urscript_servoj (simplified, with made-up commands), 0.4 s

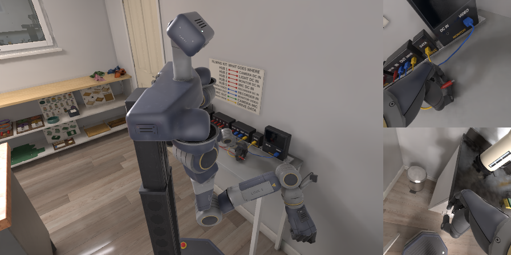R joints -45 13 36 105 -30 -102 62, 429 -186 109, -4 22 -97, 46 -86 -21, 6, tips 17 32 106, 18 62 108, 6 43 74, -10 40 66, -22 39 59. L joints -17 -32 30 108 -7 -48 46, 303 371 -3, 5 -5 -100, -69 -72 0, 6, tips 18 -32 106, 18 -62 108, 6 -44 74, -10 -40 66, -22 -39 60. Torso joints 723. Base. Camera 128 -698 835, -10 86 -49, 100 8 -5
right: servoj([-0.7775, 0.2301, 0.6247, 1.8321, -0.5311, -1.7730, 1.0868])
right: rq_move(239)
right: set_thumb([0.017, 0.032, 0.106])
right: set_index([0.018, 0.062, 0.108])
right: set_middle([0.006, 0.043, 0.074])
right: set_ring([-0.010, 0.040, 0.066])
right: set_little([-0.022, 0.039, 0.059])
left: servoj([-0.3000, -0.5653, 0.5272, 1.8817, -0.1272, -0.8448, 0.8057])
left: rq_move(239)
left: set_thumb([0.018, -0.032, 0.106])
left: set_index([0.018, -0.062, 0.108])
left: set_middle([0.006, -0.044, 0.074])
left: set_ring([-0.010, -0.040, 0.066])
left: set_little([-0.022, -0.039, 0.060])
set_torso([0.723])
set_base([0.000, 0.000, 0.0000])

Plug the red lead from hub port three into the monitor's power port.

right: servoj([-0.7774, 0.2306, 0.6247, 1.8309, -0.5314, -1.7725, 1.0870])
right: rq_move(240)
right: set_thumb([0.016, 0.032, 0.106])
right: set_middle([0.006, 0.044, 0.074])
right: set_ring([-0.010, 0.040, 0.065])
right: set_little([-0.021, 0.039, 0.060])
left: servoj([-0.3025, -0.5769, 0.5391, 1.8726, -0.1132, -0.8259, 0.8000])
left: rq_move(238)
left: set_thumb([0.017, -0.031, 0.106])
left: set_middle([0.006, -0.044, 0.075])
left: set_little([-0.021, -0.039, 0.060])
